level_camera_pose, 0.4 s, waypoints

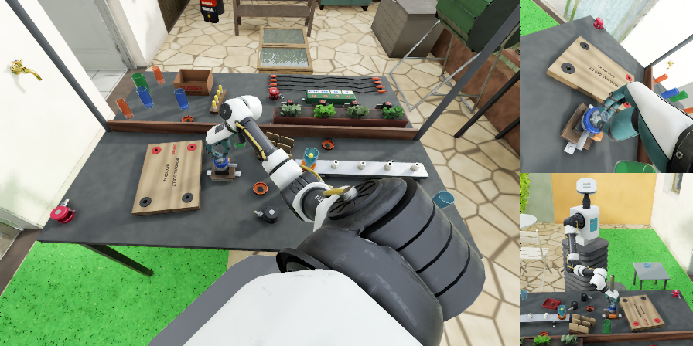R -146 614 524, -2 100 0, -100 -2 -1, 11, tips 15 34 124, 24 60 126, 6 58 125, -10 43 56, -22 42 51. Base. Head -43 54. Camera 1530, 0 81 58, 100 0 0
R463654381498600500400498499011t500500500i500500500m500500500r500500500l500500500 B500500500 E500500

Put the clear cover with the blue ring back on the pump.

R463654381498600499401498485000t503520493i497487495m500492497l501499501
